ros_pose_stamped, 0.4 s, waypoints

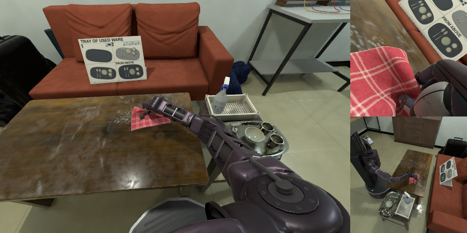R 657 -99 14, 16 2 -99, 97 18 16, 0, tips 18 45 99, 18 56 106, 3 43 103, -10 44 102, -24 46 92. Base. Head -24 49. Camera 122 -33 573, 60 -27 -75, -41 -91 0
pose: {position: {x: 0.6565, y: -0.0989, z: 0.0136}, orientation: {x: 0.638, y: 0.766, z: 0.062, w: 0.055}}
gripper: {position: 0.0000}
thumb: {thumb_x: 0.0183, thumb_y: 0.0446, thumb_z: 0.0991}
index: {index_x: 0.0181, index_y: 0.0562, index_z: 0.1059}
middle: {middle_x: 0.0030, middle_y: 0.0429, middle_z: 0.1031}
ring: {ring_x: -0.0104, ring_y: 0.0441, ring_z: 0.1024}
little: {little_x: -0.0235, little_y: 0.0460, little_z: 0.0919}
base: {forward: 0.0000, left: 0.0000, turn_left: 0.000}
head: {pan: -0.420, tilt: 0.851}

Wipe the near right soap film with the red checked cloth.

pose: {position: {x: 0.6871, y: 0.0018, z: 0.0136}, orientation: {x: 0.634, y: 0.758, z: 0.115, w: 0.100}}
thumb: {thumb_x: 0.0170, thumb_y: 0.0608, thumb_z: 0.0889}
index: {index_x: 0.0165, index_y: 0.0353, index_z: 0.0978}
middle: {middle_x: 0.0035, middle_y: 0.0372, middle_z: 0.1003}
ring: {ring_x: -0.0104, ring_y: 0.0445, ring_z: 0.1023}
little: {little_x: -0.0235, little_y: 0.0464, little_z: 0.0919}
base: {forward: 0.0000, left: -0.0001, turn_left: 0.000}
